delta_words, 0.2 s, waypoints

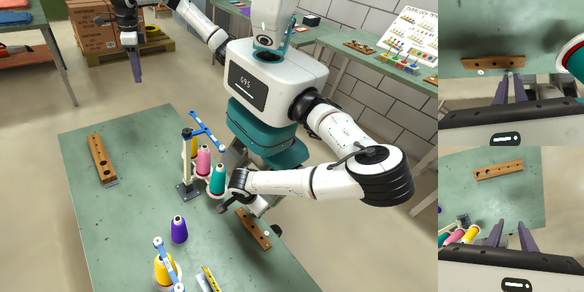R -276 451 813, 0 100 0, -21 0 98, 40. L 166 725 433, 30 92 26, -64 -1 77, 15. Base. Camera 1499, 4 70 71, 100 -6 0

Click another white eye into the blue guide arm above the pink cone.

R right 0 L left 1 up 45 away 2 ccw 5 close 15 B500500500
